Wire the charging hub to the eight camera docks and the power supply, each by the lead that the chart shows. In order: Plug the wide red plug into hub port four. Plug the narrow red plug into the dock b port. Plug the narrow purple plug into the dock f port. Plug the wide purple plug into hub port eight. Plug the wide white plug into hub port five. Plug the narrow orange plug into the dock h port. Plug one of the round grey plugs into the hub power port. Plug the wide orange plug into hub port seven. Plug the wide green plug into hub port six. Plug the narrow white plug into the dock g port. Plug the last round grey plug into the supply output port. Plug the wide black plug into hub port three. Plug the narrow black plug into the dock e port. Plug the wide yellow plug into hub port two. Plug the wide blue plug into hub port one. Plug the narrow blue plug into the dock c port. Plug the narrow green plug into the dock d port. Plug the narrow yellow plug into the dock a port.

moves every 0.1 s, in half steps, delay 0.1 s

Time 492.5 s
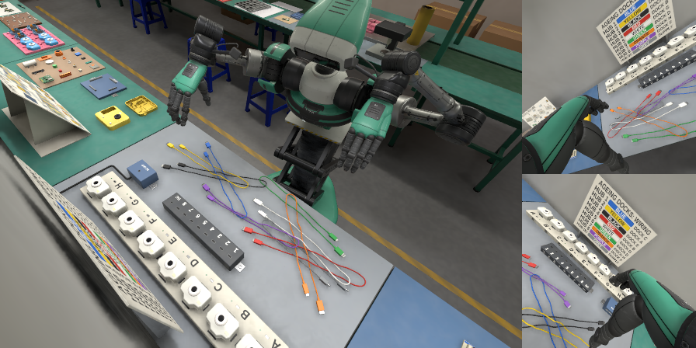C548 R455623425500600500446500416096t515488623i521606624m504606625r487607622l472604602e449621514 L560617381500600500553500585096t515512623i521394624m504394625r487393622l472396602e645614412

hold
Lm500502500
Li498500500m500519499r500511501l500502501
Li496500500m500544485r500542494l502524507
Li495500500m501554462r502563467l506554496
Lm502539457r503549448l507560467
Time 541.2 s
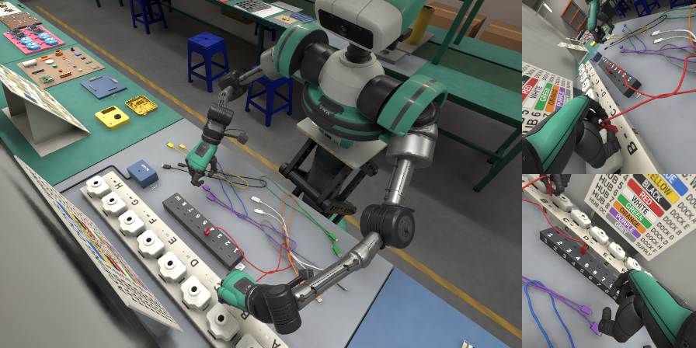C548 R462673400500600500441500419011t517528607i518565608m506543574r490540566l478539560e477647502 L492679309488599494568504427002t519466608i518444609m507455563r490457556l478458551e578636341

L499520496
L500510500
hold
hold
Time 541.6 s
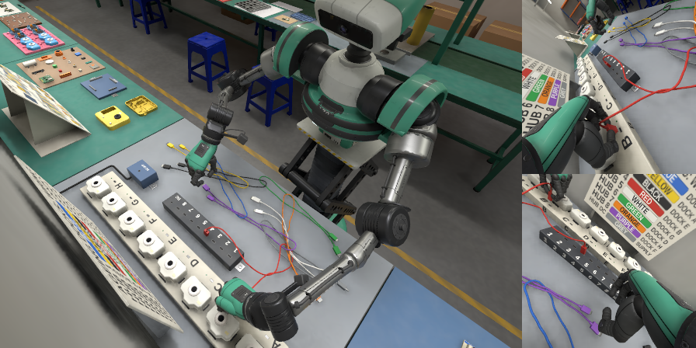C548 R462673400500600500441501419011t517528607i518565608m506543574r490540566l478539560e477647502 L492683308489599493569503428002t519466608i518444609m507455563r490457556l478458551e577636342

L500498500
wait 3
L500498500
hold
L500498500
hold
hold
L499506504499504504500
L499514506496506507500
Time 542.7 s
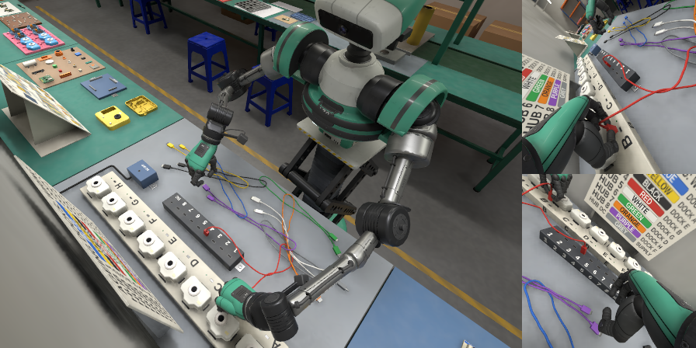C548 R462673400500600500441501419011t517528607i518565608m506543574r490540566l478539560e477647502 L492683308489599493569503428002t519466608i518444609m507455563r490457556l478458551e577637342

L499518504496502507500
L500516500498496508500
L502512498501492506500
L504512499501494506500
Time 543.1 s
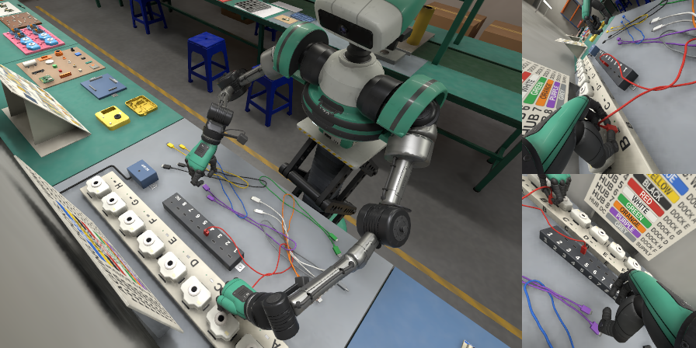C548 R462673400500600500441501419011t517528607i518565608m506543574r490540566l478539560e477647502 L491686309483598491569505427002t519466608i518444609m507455563r490457556l478458551e580640343

L502512500499508504500
L502514500500522502500
L500514500500514500500
L500514500500496498500
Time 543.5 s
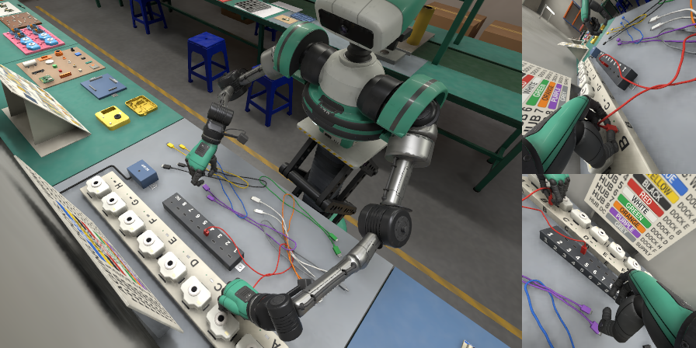C548 R462673400500600500441500419011t517528607i518565608m506543574r490540566l478539560e477647502 L492686309479598492563507423002t519466607i518443609m507455563r490457556l478458551e578639343

L502512500500490498500
hold
hold
hold
